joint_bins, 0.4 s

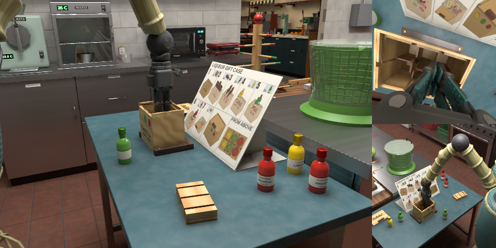R joints 145 -4 -2 119 10 -26 23, 644 -213 126, 0 0 -100, -53 -85 0, 3. Torso joints 643. Base. Camera -126 -859 417, 77 55 -32, 57 -82 -2

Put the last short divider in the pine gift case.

125 128 128 128 128 130 128 0 128 128 128 128
